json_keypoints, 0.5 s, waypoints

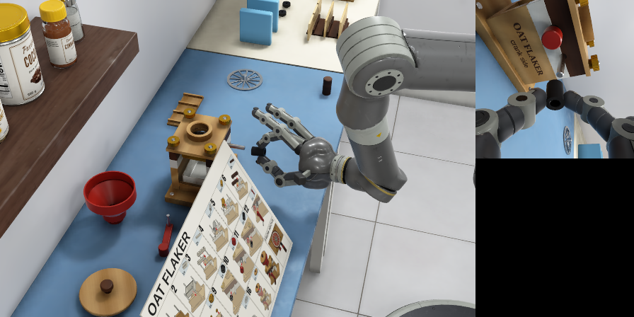R 599 41 108, 97 -16 -21, 14 -36 92, 15, tips 0 -20 176, 30 100 175, 0 18 178, -30 96 176. Base. Camera 236 1090 1098, 28 -68 -67, -93 -38 -1
{"arm": {"points": [482.9, 60.4, 132.2, 596.3, 47.1, 91.4, 601.1, 34.6, 123.8], "thumb": [0.0, -20.0, 175.6], "index": [30.3, 99.9, 174.6], "middle": [0.0, 18.3, 177.7], "ring": [-30.3, 96.0, 176.1]}, "base": [0.0, 0.0, 0.000]}

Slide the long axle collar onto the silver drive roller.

{"arm": {"points": [489.5, 60.4, 124.1, 607.2, 47.8, 101.8, 608.0, 39.3, 120.1], "thumb": [0.0, -14.9, 174.0], "index": [30.3, 99.7, 174.6], "middle": [0.0, 11.2, 175.5], "ring": [-30.3, 95.8, 176.2]}, "base": [0.2, 0.0, 0.000]}
